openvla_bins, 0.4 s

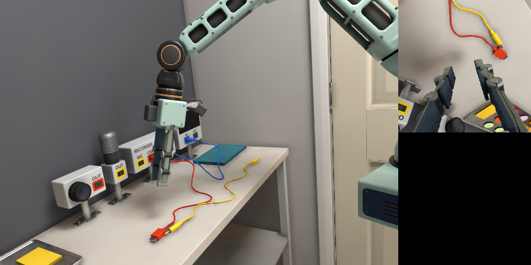R -95 101 728, -13 98 12, 43 16 -89, 37. Camera 360, -13 -97 -23

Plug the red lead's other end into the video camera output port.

128 152 91 119 73 116 68
